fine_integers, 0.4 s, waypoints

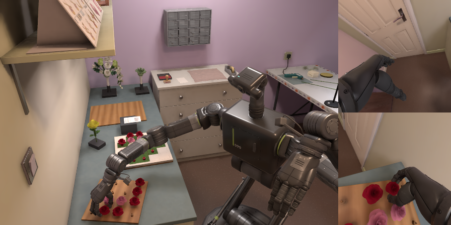R 714 -305 39, 0 0 -100, 100 6 0, 40, tips 15 19 124, 24 74 125, 6 75 125, -10 42 57, -22 42 52. L 454 331 419, 0 0 -100, -100 0 0, 96, tips 15 12 123, 21 -106 124, 4 -106 125, -13 -107 122, -28 -104 102. Base. Camera 1027 518 973, -58 -66 -48, -75 67 -3
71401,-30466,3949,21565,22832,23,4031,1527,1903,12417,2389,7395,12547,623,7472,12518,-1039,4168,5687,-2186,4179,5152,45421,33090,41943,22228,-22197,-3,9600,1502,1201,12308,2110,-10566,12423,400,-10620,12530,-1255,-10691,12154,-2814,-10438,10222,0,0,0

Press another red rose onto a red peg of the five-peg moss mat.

71320,-30571,5367,21633,22822,-6,2609,1629,3524,12106,2281,6505,12403,613,6560,12289,-1062,4190,5674,-2179,4167,5060,45419,33092,41945,22198,-22196,-8,9600,1502,1201,12308,2110,-10566,12423,400,-10620,12530,-1255,-10691,12154,-2814,-10438,10222,-14,-29,-1
